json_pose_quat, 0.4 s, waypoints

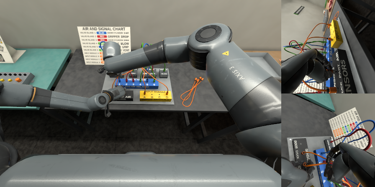R 578 126 200, -9 -33 -94, 81 52 -26, 0, tips 18 36 108, 24 52 110, 6 45 63, -14 43 56. L 525 139 92, 60 16 -78, -43 89 -15, 4, tips 16 -37 123, 24 -56 124, 6 -60 124, -13 -53 121. Base. Head 0 57. Camera 118 0 713, 54 0 -84, 0 -100 0
{"right": {"position": [0.578, 0.126, 0.200], "rotation": [0.035, 0.460, 0.871, -0.169], "gripper": 0.000, "thumb": [0.018, 0.036, 0.108], "index": [0.024, 0.052, 0.110], "middle": [0.006, 0.045, 0.063], "ring": [-0.014, 0.043, 0.056]}, "left": {"position": [0.525, 0.139, 0.092], "rotation": [0.330, -0.234, 0.915, 0.004], "gripper": 0.004, "thumb": [0.016, -0.037, 0.123], "index": [0.024, -0.056, 0.124], "middle": [0.006, -0.060, 0.124], "ring": [-0.013, -0.053, 0.121]}, "base": [0.000, 0.000, 0.000], "head": [-0.001, 0.999]}

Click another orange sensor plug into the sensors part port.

{"right": {"position": [0.579, 0.127, 0.199], "thumb": [0.018, 0.043, 0.105], "index": [0.023, 0.045, 0.106], "middle": [0.006, 0.045, 0.064], "ring": [-0.013, 0.043, 0.056]}, "left": {"position": [0.532, 0.138, 0.089], "gripper": 0.000, "thumb": [0.023, -0.068, 0.109], "index": [0.023, -0.040, 0.117], "middle": [0.006, -0.046, 0.117]}, "base": [0.000, 0.000, -0.001]}
